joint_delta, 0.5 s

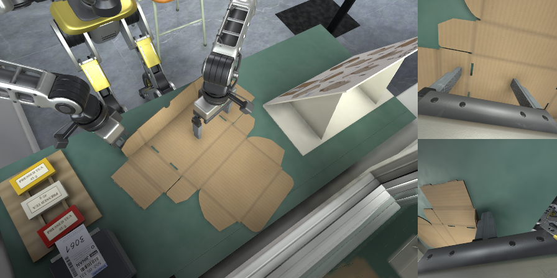R joints 118 49 -123 108 -80 57 -54, 474 -186 20, 23 20 -95, -92 -28 -28, 0. L joints 99 14 -101 68 97 -83 65, 543 57 15, 8 1 -100, 19 -98 0, 110. Torso joints 218. Base. Camera 788 -218 663, -29 32 -90, 58 81 11

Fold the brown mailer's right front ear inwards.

R460402566330604559360501 L486500494502499510494501 T499 B500500500
